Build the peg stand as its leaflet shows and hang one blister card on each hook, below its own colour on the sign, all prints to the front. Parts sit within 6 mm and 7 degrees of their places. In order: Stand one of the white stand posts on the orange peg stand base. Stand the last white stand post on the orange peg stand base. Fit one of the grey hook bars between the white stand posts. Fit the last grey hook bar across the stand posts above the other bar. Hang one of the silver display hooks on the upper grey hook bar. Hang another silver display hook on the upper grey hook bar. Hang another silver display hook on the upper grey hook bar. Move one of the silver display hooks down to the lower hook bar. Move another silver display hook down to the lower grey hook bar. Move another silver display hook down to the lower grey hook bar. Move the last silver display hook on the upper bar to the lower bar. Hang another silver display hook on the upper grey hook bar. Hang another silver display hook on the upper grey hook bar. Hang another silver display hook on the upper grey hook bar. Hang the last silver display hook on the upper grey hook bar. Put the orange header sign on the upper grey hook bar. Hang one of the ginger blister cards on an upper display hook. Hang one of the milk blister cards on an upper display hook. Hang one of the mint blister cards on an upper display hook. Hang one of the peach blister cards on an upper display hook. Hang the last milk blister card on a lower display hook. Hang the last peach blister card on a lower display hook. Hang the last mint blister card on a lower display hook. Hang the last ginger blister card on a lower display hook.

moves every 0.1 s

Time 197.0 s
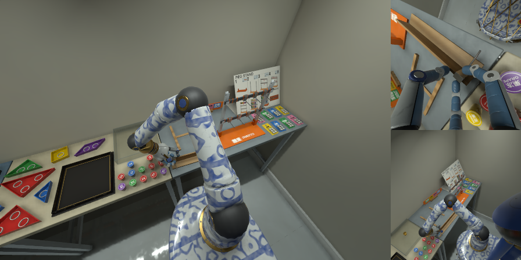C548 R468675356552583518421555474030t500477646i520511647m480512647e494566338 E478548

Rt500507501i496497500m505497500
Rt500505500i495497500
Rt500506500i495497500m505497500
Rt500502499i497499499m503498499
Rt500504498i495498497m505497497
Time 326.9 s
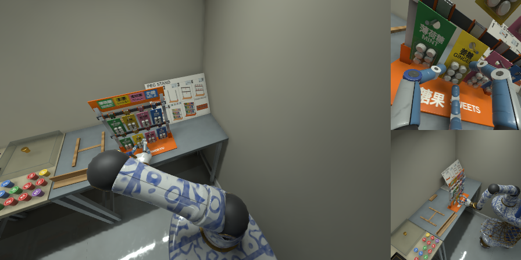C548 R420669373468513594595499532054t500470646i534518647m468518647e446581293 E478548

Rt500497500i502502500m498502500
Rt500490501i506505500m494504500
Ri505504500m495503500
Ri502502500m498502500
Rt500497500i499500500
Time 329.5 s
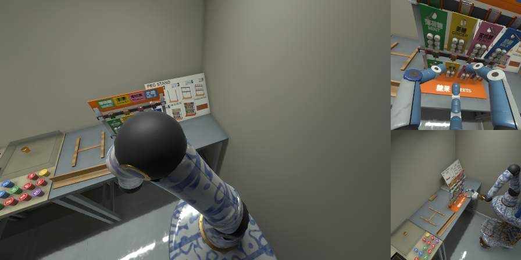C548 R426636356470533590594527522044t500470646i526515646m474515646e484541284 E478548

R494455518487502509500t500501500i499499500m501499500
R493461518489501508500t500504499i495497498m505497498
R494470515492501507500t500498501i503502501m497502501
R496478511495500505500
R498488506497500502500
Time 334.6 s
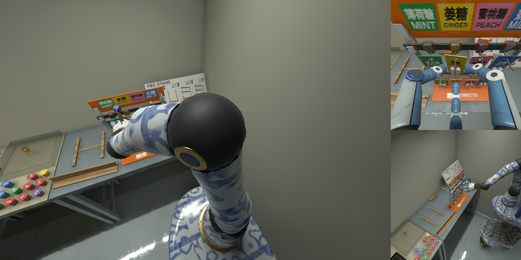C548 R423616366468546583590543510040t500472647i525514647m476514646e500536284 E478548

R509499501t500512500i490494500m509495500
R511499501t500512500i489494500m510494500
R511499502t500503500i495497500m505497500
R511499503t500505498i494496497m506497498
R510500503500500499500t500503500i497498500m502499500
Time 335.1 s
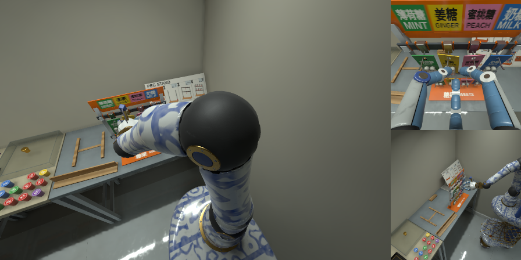C548 R428615367468546583590543511018t500483647i514508647m485509646e504535283 E478548

R506502505t500502499i497498499m502499499
R503505506t500504498i494496497m506497497
R501506508t500501500i499500500m501500500
R500506509t500501500i498499500m501499500
R498505511t500504499i495497498m504497498
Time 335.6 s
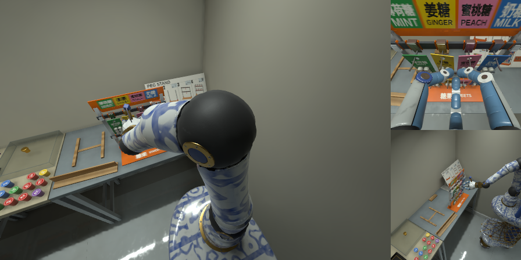C548 R430618370468547583590542510009t500487646i510506645m489507645e502535284 E478548

R495503513t500509496i489493494m510494494
R494501514t500499501i501501501m498501501
R495501513i506504503m496503503
R497500510e492503501
R497500506t500498501m498501502
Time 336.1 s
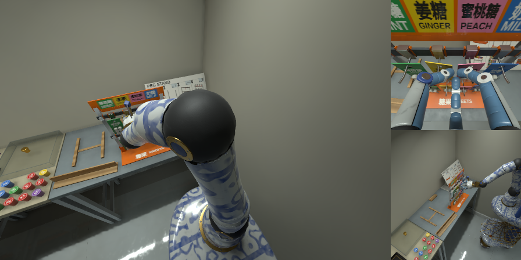C548 R427619377468547582590542510009t500487646i510506646m489507646e498537287 E478548

R498499503
R499500503
R500500502
R500500501
hold
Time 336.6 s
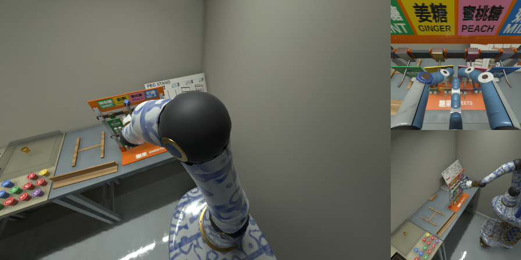C548 R427619378468547583590542511011t500487646i512507646m488507647e496537287 E478548

hold
hold
R504499492
R507499484
R508499480
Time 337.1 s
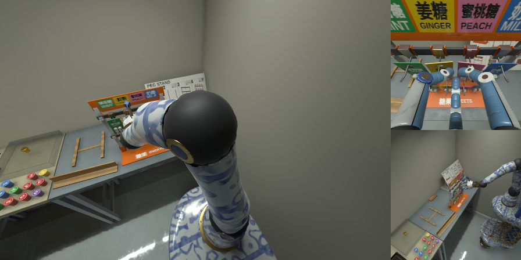C548 R428618375468546583590543511011t500487646i512507646m488507647e499536286 E478548

R508499482t500497500i503501500m498502500
R509499487t500491500i507504500m493504500
R510500493t500490500i509505500m491505500
R511502498m493504500
R513503502
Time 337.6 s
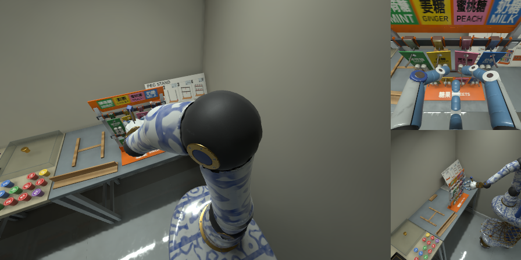C548 R433618369468546583590543511029t500477646i519511646m481511646e505535283 E478548

R515504504
R514504505
R508503503
R503501501
hold
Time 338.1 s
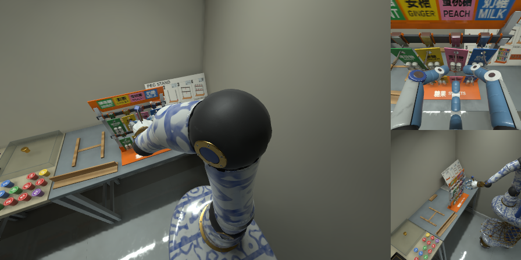C548 R438620370468547583590543511032t500476646i521512646m479512647e507534283 E478548

hold
hold
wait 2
R498499505
R495499511500500501500
R494499514
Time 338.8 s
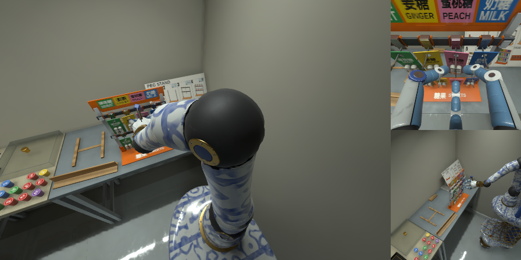C548 R437620373468546583590543511032t500476646i521512646m479512647e505535284 E478548

R495499514
R495499513
R495499511
R497500507
R499500504
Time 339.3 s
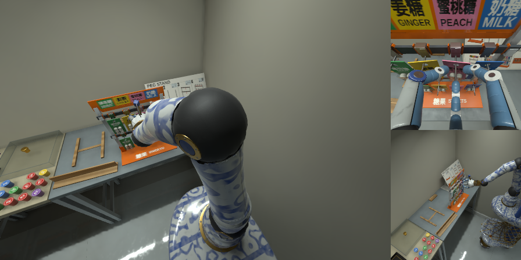C548 R435620379468546582590543511032t500476646i521512646m479512647e501536287 E478548

R499499502
R499499501
hold
R500500501
hold
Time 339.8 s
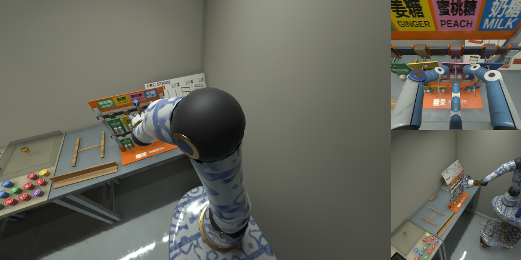C548 R434620380468546583589543511032t500476646i521512646m479512647e501536287 E478548

R500499501
R500499501
R499500501
R499500501
hold
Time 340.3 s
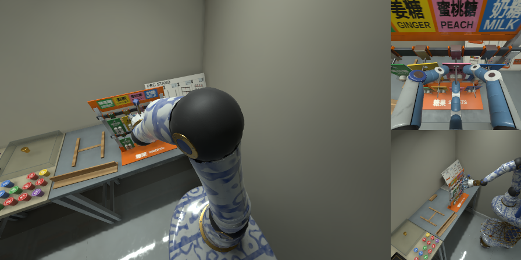C548 R434620380468546583589543511032t500476646i521512646m479512647e500536287 E478548

hold
hold
hold
hold
R501500499
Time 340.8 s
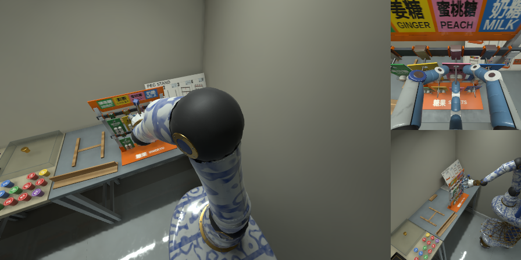C548 R434620380468546583589543511032t500476646i521512646m479512647e500536287 E478548

R502500496
R505500488
R508499480
R509499476
R506499476
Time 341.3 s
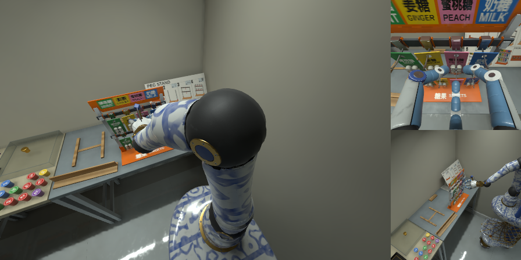C548 R437619371467546583589544511032t500476646i521512646m479512647e505535284 E478548

R491500479
R474501484
R466502488500501499500
R467501491
R476501501
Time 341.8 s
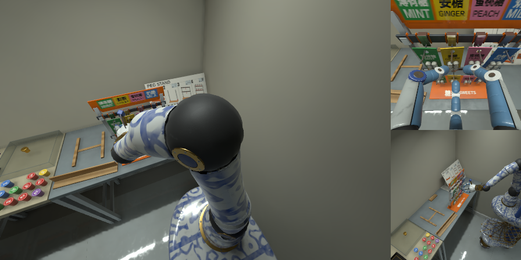C548 R424620364469546583590543510032t500476646i521512646m479512647e499536284 E478548

R486500513
R491500519
R493500517
R496500510
hold
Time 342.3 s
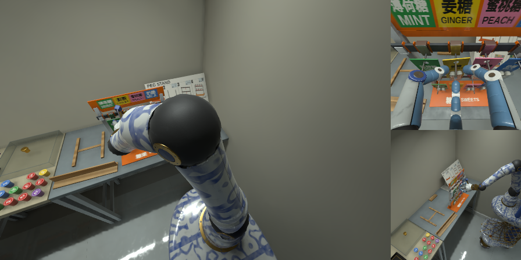C548 R420620371469546583590543510032t500476646i521512646m479512647e493538286 E478548

hold
hold
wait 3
R499500503
R499499505500499500500
R499499504
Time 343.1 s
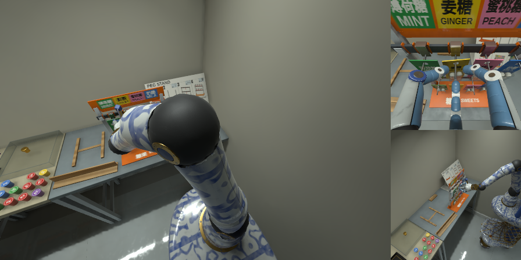C548 R420620373468546583590543510032t500476646i521512646m479512647e493538287 E478548

hold
R499499501
hold
R500500501
R500500501
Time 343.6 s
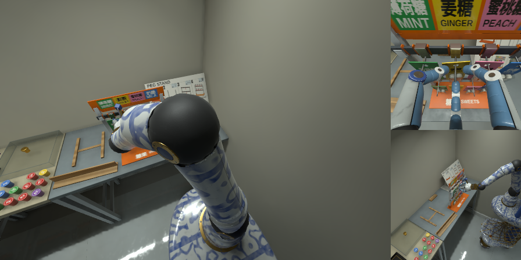C548 R419620373468546583590543511032t500476646i521512646m479512647e493538287 E478548

hold
R499500501
hold
hold
hold
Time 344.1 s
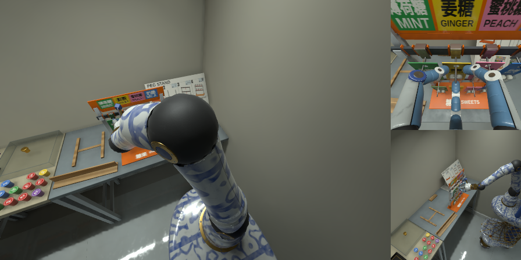C548 R419620374468546583590543511032t500476646i521512646m479512647e492538287 E478548

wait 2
R501499499
R502499496
R505499490
R507499483
R509499478
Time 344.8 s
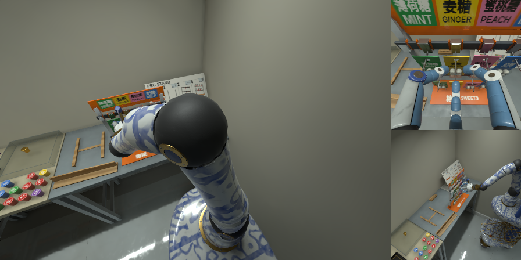C548 R421620368468546583590543511032t500476646i521512646m479512647e495537286 E478548

R510498475t500497500i502501500m497502500
R513495470t500491500i507504500m493504500
R514491466t500486500i512507500m488507500
R513490470t500483500i515509500m485509500
R509493477t500487500i512507500m488507500
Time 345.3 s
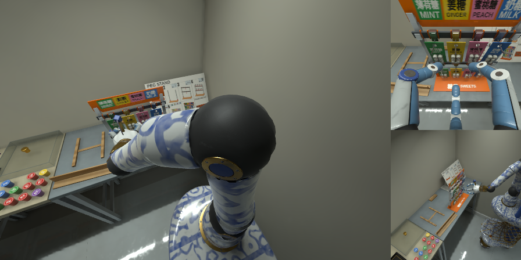C548 R428616352467546583590543511062t500460647i534519647m466520647e506534280 E478548

R505496488
R502499496
hold
hold
hold
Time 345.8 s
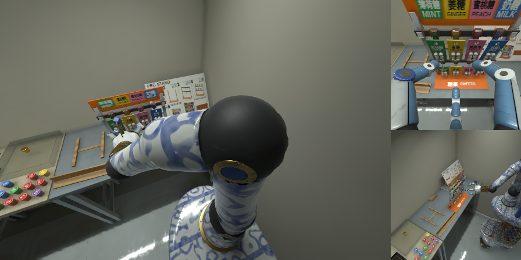C548 R428615350468546583590543511073t500455647i538522646m462522647e509534279 E478548

hold
hold
hold
hold
hold
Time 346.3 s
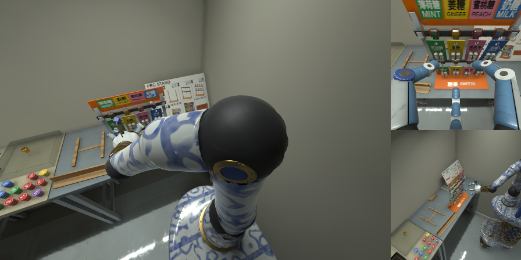C548 R428615350468546583590543511073t500455647i538522646m462522647e509534279 E478548

done
